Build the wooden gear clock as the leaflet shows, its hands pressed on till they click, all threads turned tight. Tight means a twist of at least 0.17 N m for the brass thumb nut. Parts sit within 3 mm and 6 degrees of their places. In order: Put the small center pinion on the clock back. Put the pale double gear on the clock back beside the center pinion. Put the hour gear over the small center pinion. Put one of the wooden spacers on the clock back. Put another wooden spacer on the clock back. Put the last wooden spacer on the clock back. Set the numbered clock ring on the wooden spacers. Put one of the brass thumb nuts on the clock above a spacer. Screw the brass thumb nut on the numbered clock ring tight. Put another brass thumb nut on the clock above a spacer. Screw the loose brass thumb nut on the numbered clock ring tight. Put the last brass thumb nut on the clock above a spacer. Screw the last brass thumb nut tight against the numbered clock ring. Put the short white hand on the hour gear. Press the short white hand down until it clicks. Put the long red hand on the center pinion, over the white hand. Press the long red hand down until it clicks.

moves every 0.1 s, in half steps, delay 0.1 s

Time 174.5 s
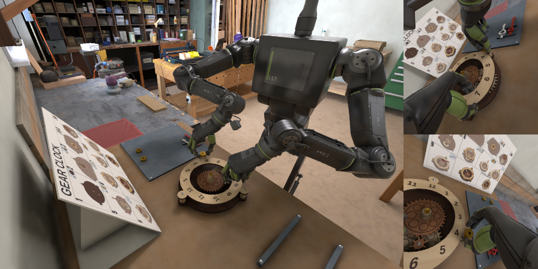C533 R504613390500600500403500477030t516525624i524569625m506570625r490541559l478540553e483558460 L533616362497600499600503494026t514473624i523433625m506432625r490457556l478458551e630592356

R502498503500414500500t500499500l500499502
R502498503500404500500r500500504l500500502
R501496502499398498500r500500502
R500498503499396498500r500500502l500500502e484464576
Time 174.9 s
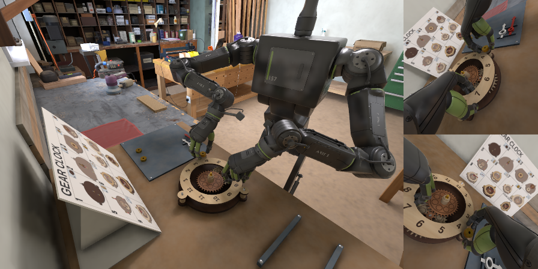C533 R504613391500600501436501423031t515523624i524570625m506570625r490540564l478540557e478553476 L533616362497600499600503494026t514473624i523433625m506432625r490457556l478458551e630592355

R500498503499402498500
R501496502499416498500 Lt503485497m500509497
R501496502499424498500l501500501e496464511
R500496500499430498500
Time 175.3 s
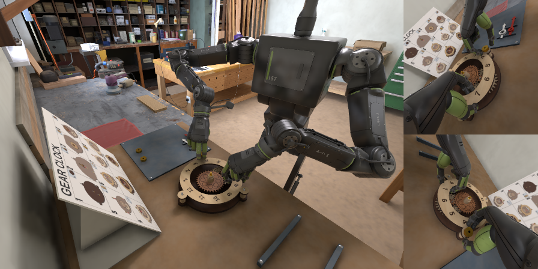C533 R504613391500600501499501400031t515523624i524570625m506570625r490541566l478540559e476545484 L532616362497600499600503494026t514473624i523433625m506432625r490457556l478458551e630592355

R499496498497434500500
R500498500497436500500
R500496500500434500500l500499500e503524483
R503496500500426500500e508554477
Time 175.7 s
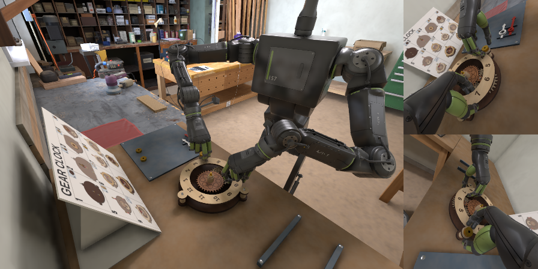C533 R503613391499600500546501411031t515523624i524570625m506570625r490541566l479540559e476544482 L532616362498600499600502494026t515473625i523433625m506432625r490457556l478458551e630592355

R503498500499420498500t500502500i500499500m500499500
R503498500499416498500t500503500
R502498499497412500500t500501500
R502498499498422501500t500504500i500496500m500496500
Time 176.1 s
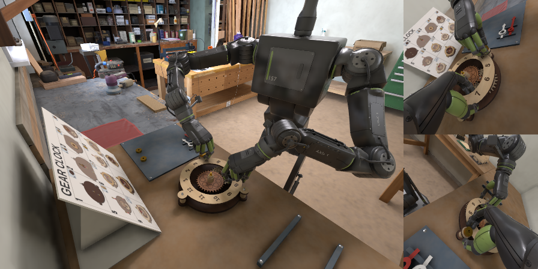C533 R503613391500600500587500451029t515525624i524569625m506569625r490541566l479539559e478552471 L532616362498600499600502494026t515473625i523433625m506432625r490457556l478458551e630592355

R502498499500438500500
R501496502500458500500t500504500i500496500m500496500
R501498502500480500500t499503500i500496500m500496500
Rt499503500i500496500
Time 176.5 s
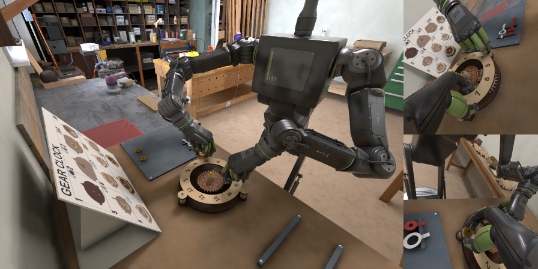C533 R503613391501600500599499490021t516529624i524565625m506565625r490541566l479539559e480553463 L532616362497600499600502494026t515473625i523433625m506432625r490457556l478458551e630592355

R501498502501502502500t500499500i499500500m500501500
Rt501506498i499498499m500498499r500500499
Rt501513496i499495498m500495498r500500497l501500498
Rt502516495i499492498m500492497
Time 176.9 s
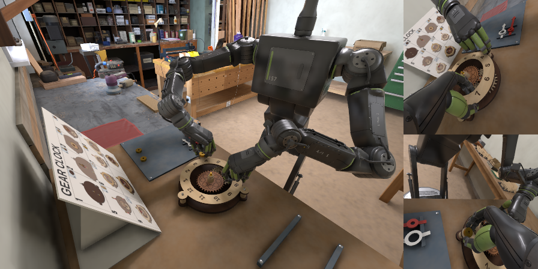C533 R503613391500600500599500489019t515530624i524564625m506564625r490541565l479539559e480553463 L533616362498600499600502494026t515473625i523433625m506432625r490457556l478458551e630592355

Rr500500497l501501497
R501498502498502501500i499492498r500500497
R502498503500516500500r500500497l500500497 Lt501484496
R502498503500536500500r500500497l500500498
R502498503500558500500r500500497l500500498
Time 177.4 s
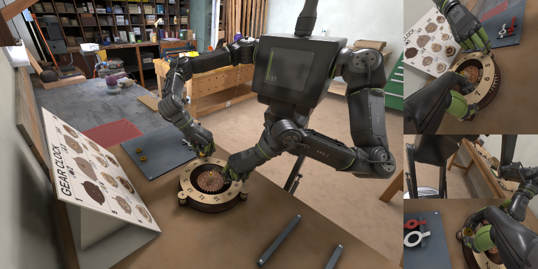C533 R503613391500600500598500481017t515531624i524563625m506564625r490540560l479539555e479553466 L533616362497600499600502494026t515473625i523433625m506432625r490457556l478458551e630592355

R502498503500576500500e486490568
R502498503500584500500r500501498l500501498
R504498502501586502500
R504500502501582502500
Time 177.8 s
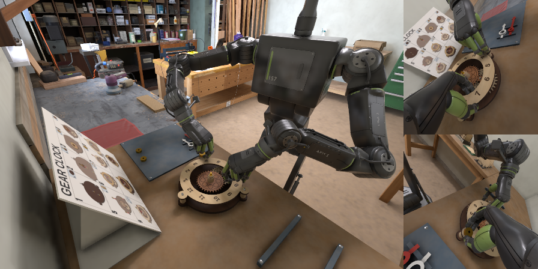C533 R503613391500600500574500432017t515532624i524563625m506564625r490541558l479540552e477551480 L532616362498600499600502494026t515473625i523433625m506432625r490457556l478458551e630592355

R503500500500578500500m499492497r499501499l500501499
R503498500500574500500
R504498502500572500500
R503500500500574500500r500501499l500501499
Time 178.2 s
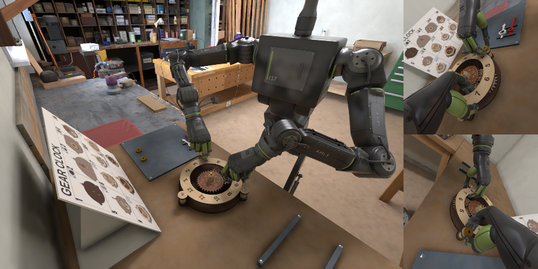C533 R503613391500600501526501403017t515531624i524563625m506563625r490542557l478541551e476548485 L533616362498600499600502494026t515473625i523433625m506432625r490457556l478458551e630592356

R503500500500574500500
R502498499500582500500
R503498498501594502500
R502498496501602502500
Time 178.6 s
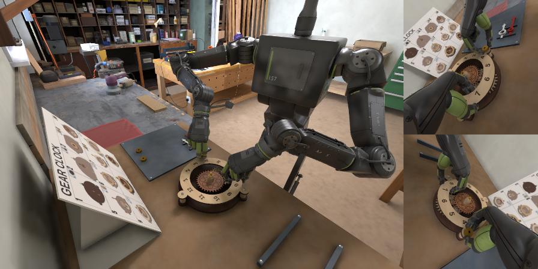C533 R503613391501600500469501405017t515531624i524563625m506563624r490543556l478542551e478555482 L532616362498600499600502494026t515473625i523433625m506432625r490457556l478458551e630592355

R502498496500604503500
R500498497500602503500
R500498497501596502500e531534415
R502498499502582499500
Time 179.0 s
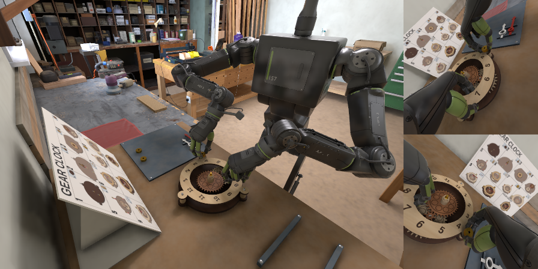C533 R503613391500600499417500444017t515531624i524563625m506563624r490543556l478542551e482563469 L532616362498600499600502494026t515473625i523433625m506432625r490457556l478458551e630592355

R502498499503566500500e528518440
R503498500503546500500t501508498i499497499m500497499e517502455 Lt503484495
R503498500501526502500t500499500i500499500m500499500
Rt500498500i500502500m500502500e499486488
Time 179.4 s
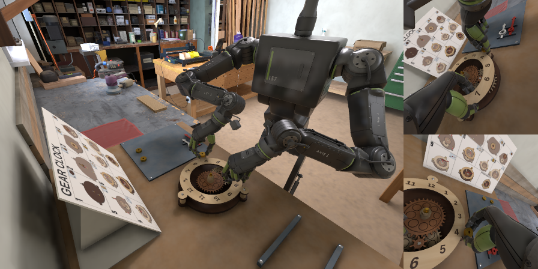C533 R504613390500600500400500492018t515531624i524563625m506564625r490543556l478542551e487566456 L533616362497600499600502494026t515473624i523433625m506432625r490457556l478458551e630592355

R501498502500498500500t501496500i500504500m500504500
R500498503500484500500t501496500i500505500m500504500e487480510
R502498503500464500500i500503500
R502498503500444500500t500498500i500502500m500502500r500500503l500498503
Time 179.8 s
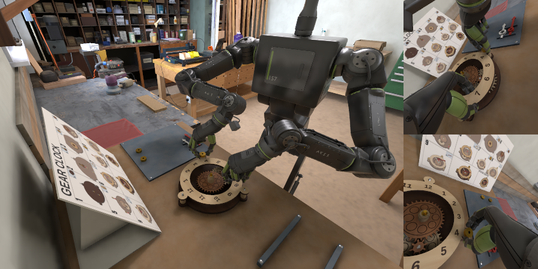C533 R504613390499600500401499486026t515526624i524568625m506568625r490543556l478542551e485562458 L533616362497600499600503494026t515473624i523433625m506432625r490457556l478458551e630592355

R500498503502426499500r500499504l500499503
R500498503500412497500t500499500i500501500r500498507l501498505
R501498504499404498500i500501500m501501500r500499504l501499503
R501498504497398500500r500501503
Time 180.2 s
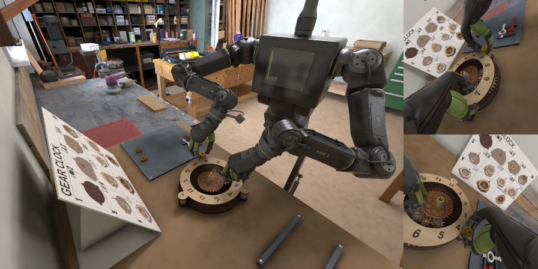C533 R504613391500600501419501442029t515525624i524569625m506569625r490541560l478540554e480558468 L533616362497600499600503494026t515473624i523433625m506432625r490457556l478458551e630592355

R502498503499396498500r500500502l500500502
R501496502499402498500r500500502e488456551
R500496500499414498500l500500502
R498496501499422498500r500500502l500500502
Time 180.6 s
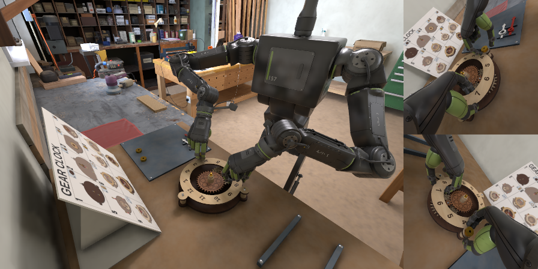C533 R504613391500600501487501401030t515525624i524570625m507570625r490541564l478540557e476549484 L532616362497600499600502494026t515473624i523433625m506432625r490457556l478458551e630592355

R498498501499428498500r500499501
R500496500497432500500r500499501 Lt501484496
R500496500497432500500l501499501
R502498499500428500500e504524475
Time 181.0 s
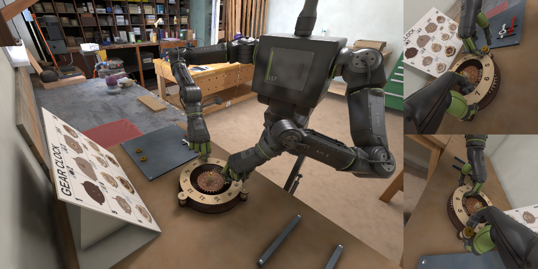C533 R503613391500600500538500408030t515525624i524570625m507570625r490540566l478540559e476545483 L532616362497600499600503494026t515473624i523433625m506432625r490457556l478458551e630592356

R503498500500420500500e508542464
R503498500499414498500
R502496499499412498500t501505500i499497500m500498500r500500499l500500499
R502496499498414501500t500503500i500495500m500496500r499500500
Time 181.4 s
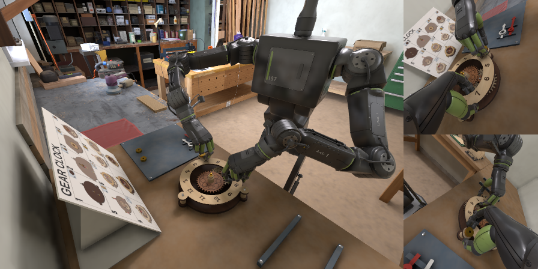C533 R503613391500600500583500444030t515525624i524569625m507570625r490540566l479539560e478553473 L532616362498600499600502494026t515473624i523433625m506432625r490457556l478458551e630592355

R503496500498428501500t500503500m500496500r500500501
R501498502500448500500t500503500i500495500m500496500r500500501
R501498502500472500500i500495500m500495500
R501498502500488500500i500495500m499500500
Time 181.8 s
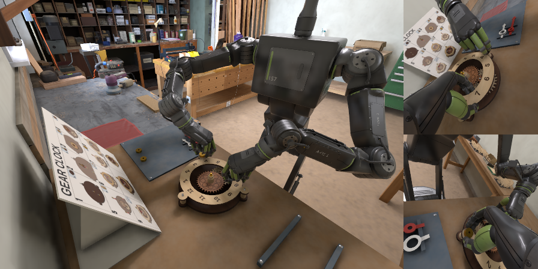C533 R503613391501600500599499488020t515529624i524564625m507565625r490540566l479539559e480554463 L532616362497600499600503494026t515473624i523433625m506432625r490457556l478458551e630592355

R501498502501498502500t500501500i500499500m500499500
R501500502501504502500t500508498i499498499m500496498r500500498l500501499
Rt501512497i499496498m500494498r500500497l501500497
R501498502t501511497r500500497l501501497
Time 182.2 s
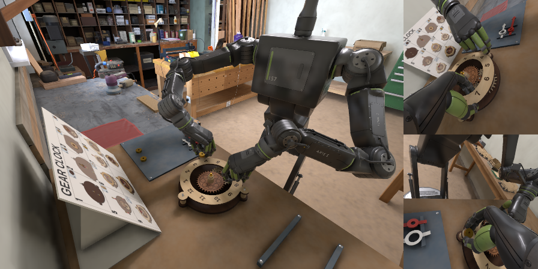C533 R503613391500600500599500489018t515530624i524562625m506564625r490540565l479539558e480554463 L533616362497600499600503494026t515473624i523433625m506432625r490457556l478458551e630592355

Ri499495498m500494498r500500497
Rt500510497i499495499r500500497l500500498
R501498502498506501500r500500497l500500498
R501498502498524501500r500500497l500500498e493494520
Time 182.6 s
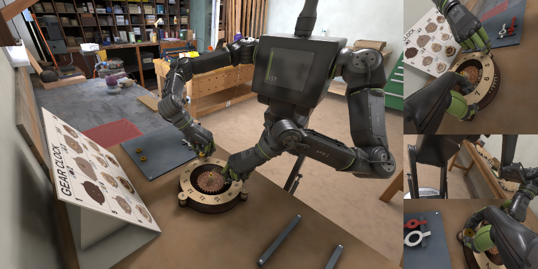C533 R503613391500600500599500488017t516531624i524561625m507564625r490540561l479540555e480554464 L533616362497600499600502495026t515473624i523433625m506432625r490457556l478458551e630592355

R501498502500548500500
R502498503500568500500r500501497l500501498
R502498503500582500500m499493498
R504498502500584500500t502512496i499495498m499492497l500501498e489484563
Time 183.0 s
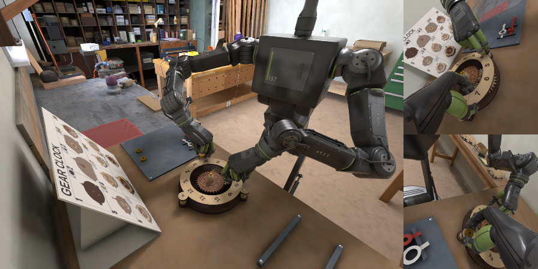C533 R503613391500600500587500451017t514531624i524561625m507565625r490540558l478540553e478553475 L533616362497600499600503494026t515473624i523433625m506432625r490457556l478458551e630592355

R504500502500584500500t503514496i499494498m499491497r500501499
R502500503500580500500t503515496m500490496l500501499
R502500503500576500500i499494498r500501499
R504500502501574502500r499501499
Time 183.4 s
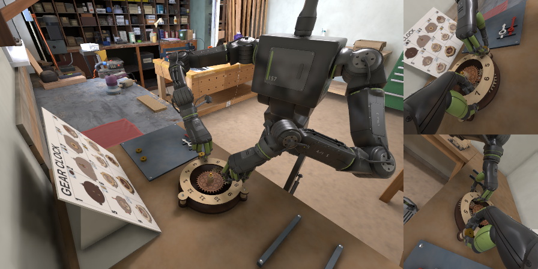C533 R503613391500600500551500414016t515532623i524561625m506565625r490541557l478541551e476549483 L532616362497600499600503494026t515473624i523433625m506432625r490457556l478458551e630592356

R504500502501572502500r499501499e501512512
R501500502500574500500
R501500502500576500500
R501500502501588502500
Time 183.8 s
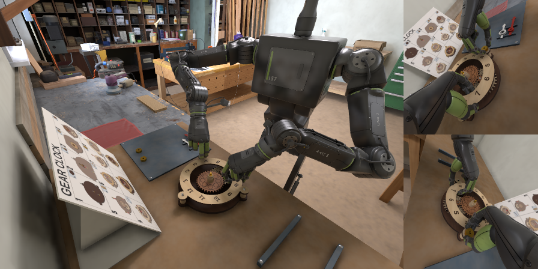C533 R504613391501600500493500400016t515532624i524561625m507565625r490542556l478542551e477553485 L532616362497600499600503494026t515473624i523433625m506432625r490457556l478458551e630592355

R500500500501600502500
R502498499501604502500
R502498499501604502500e523538413
R500498500501598502500t500511496i499494498m499492497r500501500
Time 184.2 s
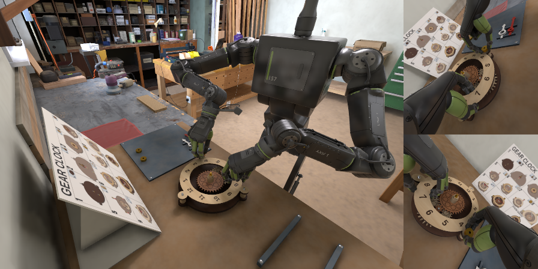C533 R504613391500600500429500430016t516532624i524561625m507564625r490542556l478542551e481562471 L532616362497600499600503494026t515473624i523433625m506432625r490457556l478458551e630592355

R500498500501590502500t501513496i499493498m499491497
R500498500501574502500t501515496
R501498502500556500500t500509498i499496499m500494498e522508452
R501498502500534500500t500503499i500499499m500498499e508488467
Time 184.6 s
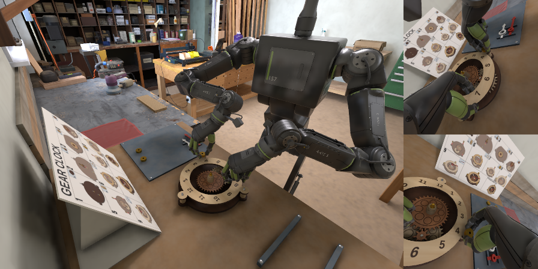C533 R504613390500600500402500483016t516531624i524560625m506564625r490543556l478542551e487567458 L532616362497600499600503494026t515473624i524433625m506432625r490457556l478458551e630592355

R500498503503518500500t500499500i500502500m500501500
R500500503502504499500t500497500i500504500m500503500e497486492
R502500503500492500500t501496500i500506500m500505500e491480502
R501498504500474500500t500495500i500507500m500505500r500498503l501498504e486480518
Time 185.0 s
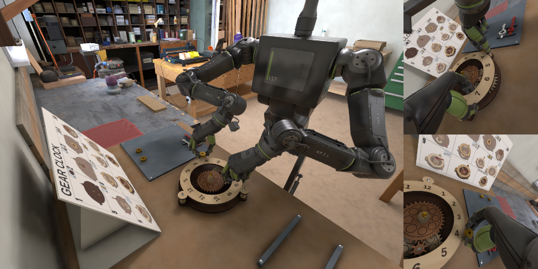C533 R504613390500600500400500494022t515528624i524563625m506566625r490543556l478542551e486564456 L533616362497600499600503494026t515473624i524433625m506432625r490457556l478458551e630592355

R502498503500454500500m500503500r500499503l500499503
R501498502500434500500r500498506l501498505
R502498503499418498500r500499504l500500503
R501498504499408498500r500500502l500500503
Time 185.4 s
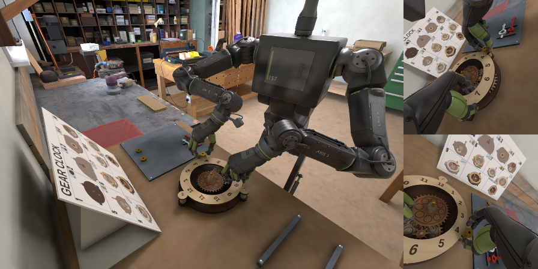C533 R504613390500600501410500456031t515524624i524569625m506570625r490541561l478540556e481559466 L533616362497600499600503494026t515473624i523433625m506432625r490457556l478458551e630592356

R501498504499400498500r500500502l500500502
R501498502497396500500r500500502
R501498502497398500500r500500502l501500501
R500496503499408498500r500500502l501500501e490458540
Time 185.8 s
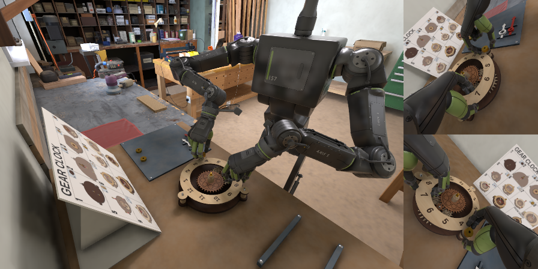C533 R504614391500600501463501407031t515524624i524570625m506570625r490541564l478540558e477553482 L533616362497600499600503494026t515473624i523433625m506432625r490457556l478458551e630592356

R500496503499420498500
R500496500499426498500l500499501
R500498500499430498500
R499496498497432500500
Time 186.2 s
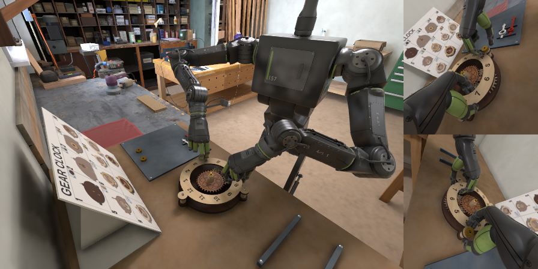C533 R503614391500600501521501402031t515524624i524570625m506570625r490541566l479539559e476546484 L532616362497600499600502494026t515473624i523433625m506432625r490457556l478458551e630592356

R500496500498432501500
R502496499500424500500e506534468
R503498500499416498500t500502500i499499500m500498500
R504498502499412498500t500503499i499500500
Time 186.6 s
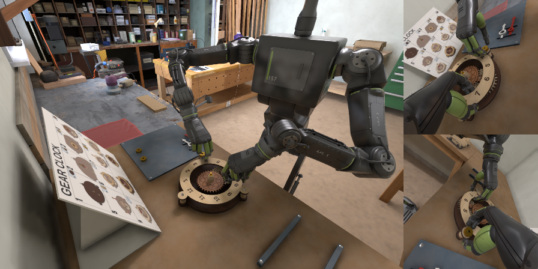C533 R503613391500600501567501426031t515524624i524570625m506570625r490541566l478539559e477551478 L532616362497600499600503494026t515473624i523433625m506432625r490457556l478458551e630592355

R502496499498410501500t500501500m500499500
R502496499500422500500t499503500i500497500m500495500
R503498500500438500500
R501498502500460500500t500503500i500497500m500495500
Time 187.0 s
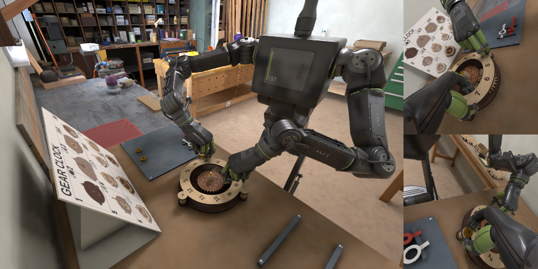C533 R503613391500600500597500477025t515527624i523568625m506566625r490541566l478539559e480554465 L532616362497600499600503494026t515473624i523433625m506432625r490457556l478458551e630592355

R501498502500480500500t500503500i500497500m500495500
Rt500503501i500497501m500501500
R501498502500502503500t500501500i500497500
Rt500499500i500495500
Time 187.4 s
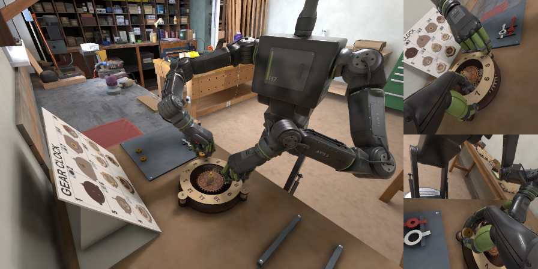C533 R503613391500600500600500490020t515529625i523564626m506564626r490541566l478539559e480554463 L533616362497600499600503494026t515473624i523433625m506432625r490457556l478458551e630592355

R501498502500502500500t500505499i500498499m500496499
Rt501511497i499495498m500494498r500500498l501501498
Rt501512497m500494498r500500497
Rt501512497i499494499m500494498r500500497l501501497
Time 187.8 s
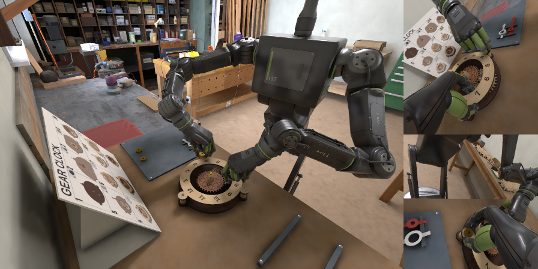C533 R503613391500600500599500489018t515530624i524563625m506564625r490541564l479539558e480554463 L533616362497600499600503494026t515473624i523433625m506432625r490457556l478458551e630592355

R501498502500516500500r500500497
R501498502500536500500i499494498r500500497l500500498
R502498503500560500500r500500497l500500498e486494552
R502498503500578500500
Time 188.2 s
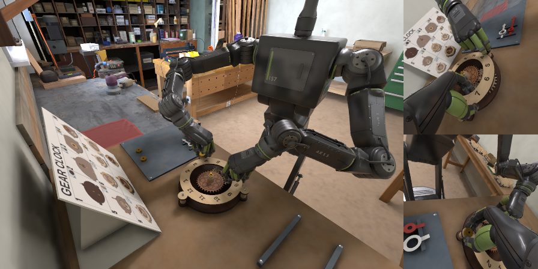C533 R503613391500600500596500472017t514531624i523563625m506563625r490541561l479540555e479553470 L533616362497600499600503494026t515473624i523433625m506432625r490457556l478458551e630592355

R502498503500584500500t502512497m500493498r500501497l500501498
R504500502500584500500t503514496i499493498m500492497l500501498
R504500502501582502500t503516495r500501498l500501498
R504500502501578502500t503517495i499492498m500491496r500501498l500501498
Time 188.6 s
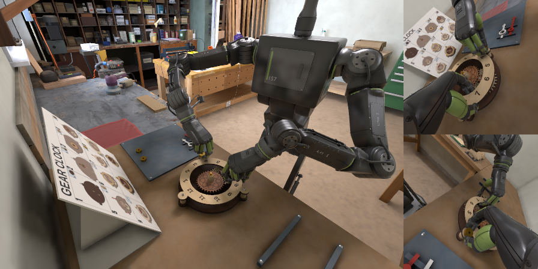C533 R503613391500600500562500422017t514531624i524563625m506563625r490541558l478541553e477551482 L532616362497600499600503495026t515473624i523433625m506432625r490457556l478458551e630592355

R504500502500572500500
R504500502500572500500r500501499
R504500502500574500500
R503500500500576500500
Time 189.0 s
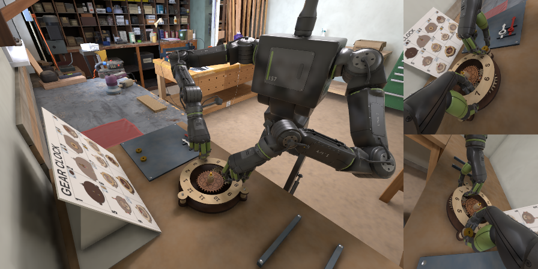C533 R503613391500600500513500401017t514531624i524562625m507563625r490542556l478542551e477550486 L532616362497600499600502494026t515473624i523433625m506432625r490457556l478458551e630592355

R503500500500582500500
R502498499501594502500
R502498499501602502500
R502500499500604500500e522542419
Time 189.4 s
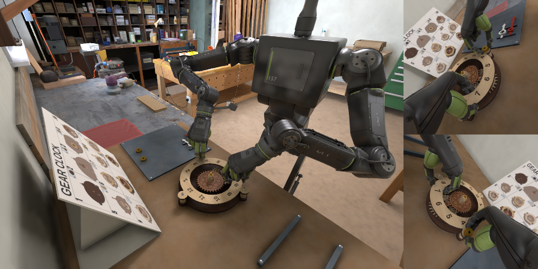C533 R504613391500600500452500412017t514531624i524562625m507563625r490543556l478542551e479559478 L532616362497600499600502494026t515473624i523433625m506432625r490457556l478458551e630592355

R500498497500602500500
R500498497501596502500
R502498499503584500500e535530422
R503498500503568500500t504517495
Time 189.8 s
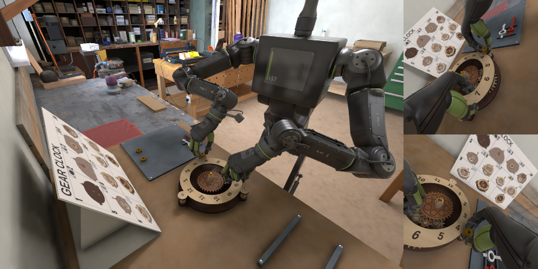C533 R503613391500600499406500465017t514531624i524562625m507563625r490543556l478542551e485566462 L532616362497600499600503494026t515473624i523433625m506432625r490457556l478458551e630592355

R503498500503546500500t502509498i499496499m499495499e518500454
R503498500503526500500t500499500i500499500m500499500
R501498502t500498500i500502500m500502500e499484486
R501500502500498500500t501496500i500504500m500504500e494482495
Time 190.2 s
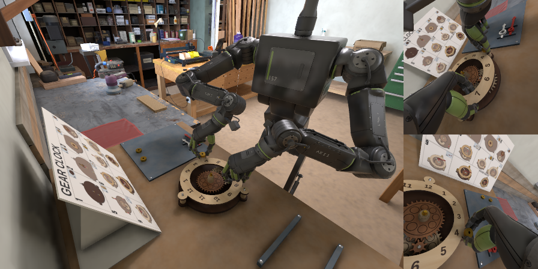C533 R504613390500600500400500494019t513529625i524563625m506564626r490543556l478542551e487566456 L533616362497600499600503494026t515473624i523433625m506432625r490457556l478458551e630592355

R502500503500484500500t501494500i500507500m500506500r500499502l500499501e487480510
R502498503500464500500t501495500m500505500r500497503l500500503
R500498503500444500500m500502500r500498506l500499504
R501498504500426500500t501500500r500499504
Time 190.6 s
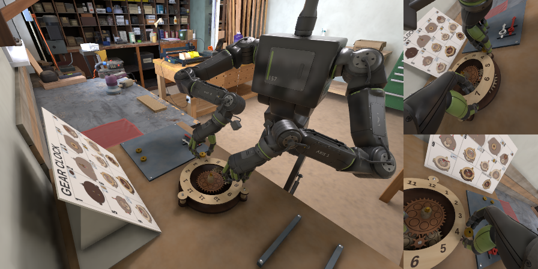C533 R504613390500600500403500476031t514524625i524569625m506570626r490540559l478541553e484562461 L533616362497600499600503494026t515473624i523433625m506432625r490457556l478458551e630592356

R501498504500414500500l501497504
R501498504500404500500r500500502l501498503
R500498503499398498500l501499503
R502498503499396498500r500500502
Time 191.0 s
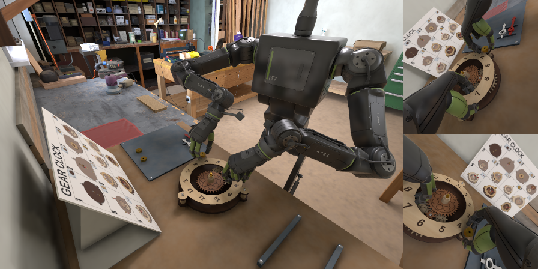C533 R504614391499600501438500422031t515524625i524570625m506570626r490540563l479539558e478556477 L533616362497600499600503494026t515473624i523433625m506432625r490457556l478458551e630592356

R502498503499402498500r500500502
R500498503499414498500r500500502l500500501e491460529
R498498501499422498500t500502500i500498500m500498500
R500498500499428498500t500505499m500498499e494460495
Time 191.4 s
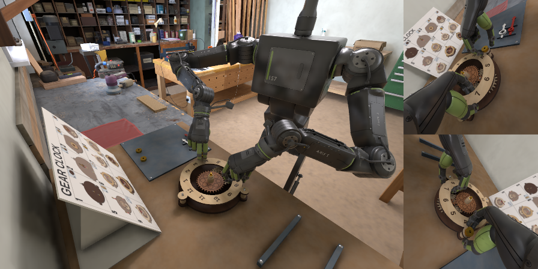C533 R503614391499600501501501400031t515524625i524570625m506570625r490540565l479539559e476548485 L533616362497600499600502495026t515473624i523433625m506432625r490457556l478458551e630592355

R500498500499434498500t500510498i499495499m500495499r500501498l500501498
R500496500500436500500t500504500i500495500m500495500r500500501l500501500
R501496502500440500500t500502500i500496500m500499500l500500501
R503496500499448498500t500499500i499500500r500500501
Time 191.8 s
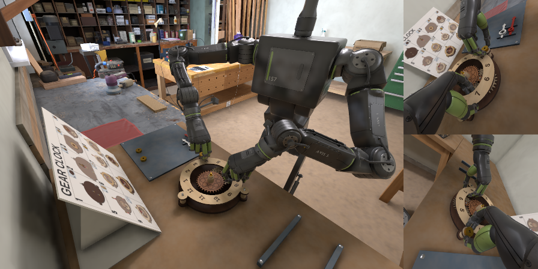C533 R503613391499600501548501412021t515530624i524566625m506566625r490540565l479540559e476545481 L533616362498600499600502494026t515473624i523433625m506432625r490457556l478458551e630592355

R504498502499466498500t500507498i499498499m500497498r500500498l500500499
R504498502500484500500t501512497i499495498m500494498r500500497l501500497
R501498502498496501500t501512496i500495498r500500497
R501496502500502500500t501512496i500494498m500493498r500500497l501501497
